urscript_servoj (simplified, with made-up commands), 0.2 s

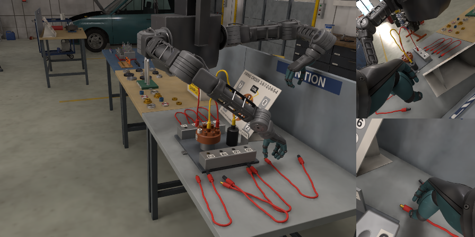R joints 86 8 -126 68 -40 26 134, 533 72 848, -13 4 -99, 27 96 0, 25, tips 15 27 124, 21 66 125, 4 67 125, -12 68 121. L joints 104 66 -102 101 -55 92 103, 431 307 1111, -7 19 -98, 43 89 15, 28, tips 15 -25 125, 21 -69 126, 4 -68 126, -12 -68 122. Torso joints 405. Base. Camera 1257 -915 1500, -76 52 -39, 56 83 2
right: servoj([1.4973, 0.1413, -2.1941, 1.1834, -0.6929, 0.4474, 2.3472])
right: rq_move(188)
right: set_thumb([0.015, 0.027, 0.124])
right: set_index([0.021, 0.066, 0.125])
right: set_middle([0.004, 0.067, 0.125])
right: set_ring([-0.012, 0.068, 0.121])
left: servoj([1.8225, 1.1514, -1.7815, 1.7696, -0.9518, 1.6089, 1.7942])
left: rq_move(180)
left: set_thumb([0.015, -0.025, 0.125])
left: set_index([0.021, -0.069, 0.126])
left: set_middle([0.004, -0.068, 0.126])
left: set_ring([-0.012, -0.068, 0.122])
set_torso([0.405])
set_base([0.000, 0.000, 0.0000])

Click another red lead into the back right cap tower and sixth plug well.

right: servoj([1.4663, 0.1375, -2.1766, 1.1513, -0.6885, 0.4673, 2.3164])
right: rq_move(187)
right: set_middle([0.004, 0.068, 0.125])
left: rq_move(181)
left: set_thumb([0.014, -0.024, 0.125])
left: set_middle([0.004, -0.069, 0.126])
left: set_ring([-0.013, -0.069, 0.122])
set_base([0.000, 0.000, -0.0005])
